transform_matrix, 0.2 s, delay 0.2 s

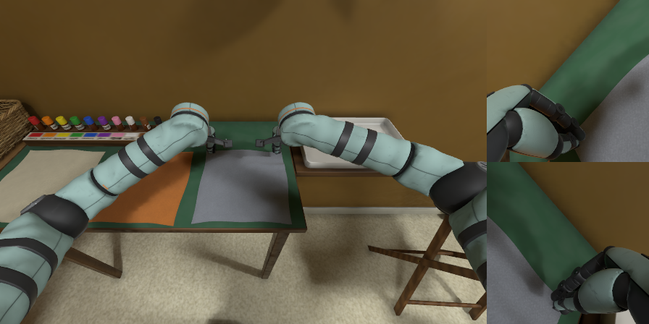R 637 -101 34, 0 -1 -100, 100 0 0, 0, tips 12 39 105, 19 43 106, 4 39 104. L 631 99 38, 0 0 -100, -100 0 0, 0, tips 10 -40 103, 19 -40 104, 3 -47 105. Base. Head 0 34. Camera 217 0 470, 65 0 -76, 0 -100 0
right matrix: 0.000 1.000 -0.001 0.637 1.000 0.000 -0.007 -0.101 -0.007 -0.001 -1.000 0.034; gripper: 0.000; thumb: 0.012 0.039 0.105; index: 0.019 0.043 0.106; middle: 0.004 0.039 0.104
left matrix: 0.003 -1.000 0.001 0.631 -1.000 -0.003 -0.003 0.099 0.003 -0.001 -1.000 0.038; gripper: 0.000; thumb: 0.010 -0.040 0.103; index: 0.019 -0.040 0.104; middle: 0.003 -0.047 0.105
base: 0.000 0.000 0.000
head: 0.002 0.599

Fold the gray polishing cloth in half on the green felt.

right matrix: 0.000 1.000 -0.002 0.631 1.000 0.000 -0.006 -0.101 -0.006 -0.002 -1.000 0.034; thumb: 0.013 0.032 0.105; index: 0.018 0.050 0.106; middle: 0.003 0.050 0.106
left matrix: 0.003 -1.000 0.000 0.626 -1.000 -0.003 -0.003 0.098 0.003 0.000 -1.000 0.037; gripper: 0.004; thumb: 0.011 -0.027 0.106; index: 0.020 -0.053 0.107; middle: 0.003 -0.056 0.107
